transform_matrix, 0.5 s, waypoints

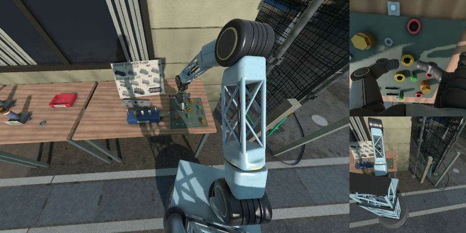R 652 316 851, -1 0 -100, 95 30 -1, 39, tips 0 -33 157, 30 125 157, 0 30 160, -30 123 159. Base. Camera 11 220 1626, 56 13 -82, 23 -97 0
matrix: -0.297 0.955 -0.008 0.652 0.955 0.297 -0.003 0.316 0.000 -0.009 -1.000 0.851; gripper: 0.039; thumb: 0.000 -0.033 0.157; index: 0.030 0.125 0.157; middle: 0.000 0.030 0.160; ring: -0.030 0.123 0.159
base: 0.000 0.000 0.000

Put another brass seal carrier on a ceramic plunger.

matrix: -0.297 0.955 -0.007 0.652 0.955 0.297 -0.003 0.316 0.000 -0.008 -1.000 0.840; gripper: 0.026; thumb: 0.000 -0.027 0.157; index: 0.030 0.124 0.157; middle: 0.000 0.022 0.160; ring: -0.030 0.125 0.156
